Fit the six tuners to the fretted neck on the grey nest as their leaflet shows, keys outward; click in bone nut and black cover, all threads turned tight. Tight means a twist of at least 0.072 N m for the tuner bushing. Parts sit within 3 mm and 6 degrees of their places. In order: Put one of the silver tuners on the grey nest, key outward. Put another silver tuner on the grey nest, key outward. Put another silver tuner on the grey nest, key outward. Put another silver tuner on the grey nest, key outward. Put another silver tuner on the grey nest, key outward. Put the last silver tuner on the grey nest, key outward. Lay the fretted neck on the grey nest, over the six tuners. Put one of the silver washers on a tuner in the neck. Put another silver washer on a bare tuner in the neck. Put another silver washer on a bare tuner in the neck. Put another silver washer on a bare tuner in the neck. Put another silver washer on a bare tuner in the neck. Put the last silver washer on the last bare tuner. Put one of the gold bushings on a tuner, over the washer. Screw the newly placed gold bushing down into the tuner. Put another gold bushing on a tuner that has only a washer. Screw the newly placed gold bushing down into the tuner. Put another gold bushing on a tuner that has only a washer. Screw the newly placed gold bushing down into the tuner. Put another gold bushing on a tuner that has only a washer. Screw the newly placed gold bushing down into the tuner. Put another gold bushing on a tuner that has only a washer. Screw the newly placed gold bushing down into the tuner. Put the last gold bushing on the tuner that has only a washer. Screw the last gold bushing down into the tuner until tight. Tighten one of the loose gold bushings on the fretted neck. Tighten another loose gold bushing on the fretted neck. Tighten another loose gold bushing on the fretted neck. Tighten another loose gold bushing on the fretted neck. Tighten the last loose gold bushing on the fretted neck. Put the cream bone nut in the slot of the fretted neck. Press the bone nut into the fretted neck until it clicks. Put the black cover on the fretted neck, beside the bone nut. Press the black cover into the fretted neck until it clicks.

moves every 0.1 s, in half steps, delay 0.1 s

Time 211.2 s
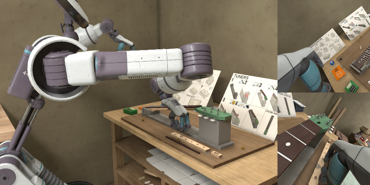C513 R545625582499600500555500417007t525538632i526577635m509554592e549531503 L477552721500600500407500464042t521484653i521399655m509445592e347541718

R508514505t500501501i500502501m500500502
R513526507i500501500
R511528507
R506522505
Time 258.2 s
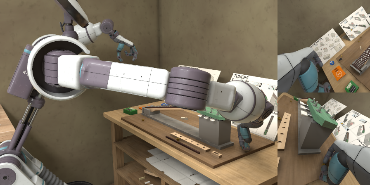C513 R612634546500600500513500599000t524544634i527571636m509554593e534543449 L478553721500600500407500464042t522484647i521399648m509445593e343529716

Rt500502498i500497498m500500496
hold
Rt501503498i501496498m500500496
Rm500500496
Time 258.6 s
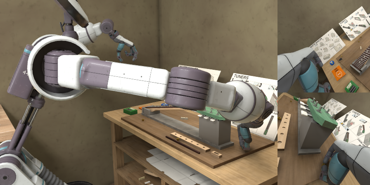C513 R612634546500600500513500599000t524543633i527571635m509555589e534543449 L478553721500600500407500464042t522484647i521399648m509445593e343529716

Rm500500496
Rm500500496
hold
R500486500m500500497e502488500
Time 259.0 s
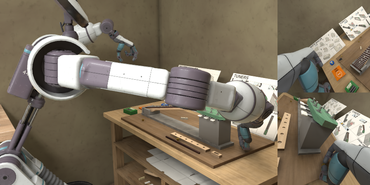C513 R612634546500600500513500599000t524543633i527571635m509555584e534543449 L478553721500600500407500464042t522484647i521399648m509445593e343529716

R500460500e499476494
R500432500e497466490
R500412500e495462488
R500402500e495460488
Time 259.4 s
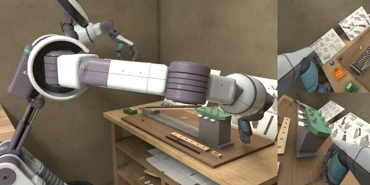C513 R612624546500600500513500599000t524543633i527571635m509555582e533538448 L478553721500600500407500464042t522484647i521399648m509445593e343529716

R500396502500498502500e493456489
R491400511500496502500e495460493
R484402525500492500500e500460502
R468420541498490502500
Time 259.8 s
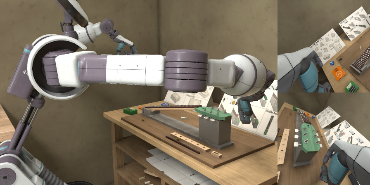C513 R611602548501600500512500599000t524543633i527571635m509555582e532530445 L478552721500600500407500464042t522484647i521399648m509445593e343529716

R454436560500490502500
R445456571500490502500e510476521
R441472577500488500500e512478525
R438480581500488500500e514486527
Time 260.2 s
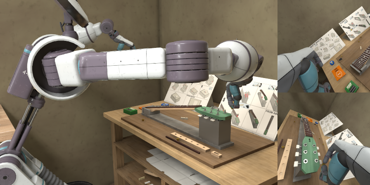C513 R601590561500600500504500600000t524543633i527571635m509555582e533523448 L478553721500600500407500464042t522484647i521399648m509445593e343529716

R436484581500488500500e515490532
R441492571500490502500e513490529
R454492562502490500500e515488534
R466518539500492502500
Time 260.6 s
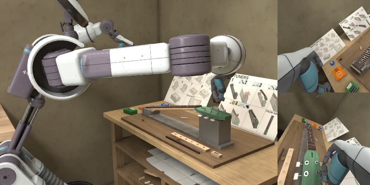C513 R588586577500600499496501600000t524543633i527571635m509555582e536520455 L478552721500600500407500464042t522484647i521399648m509445593e343529716

R484528519502494500500
R498528504
R502518498
hold
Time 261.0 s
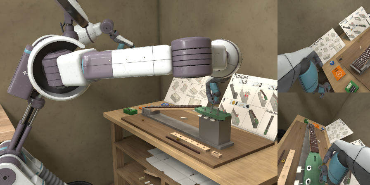C513 R585592581500600500492500600000t524543633i527571635m509555582e538522458 L478553721500600500407500464042t522484647i521399648m509445593e343529716

hold
hold
hold
R498500498
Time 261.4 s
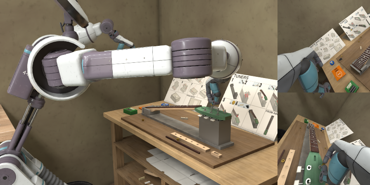C513 R585592581500600500492500600000t524543633i527571635m509555582e538522458 L478553721500600500407500464042t522484647i521399648m509445593e343529716

hold
R498502498
R500504500
R500506500
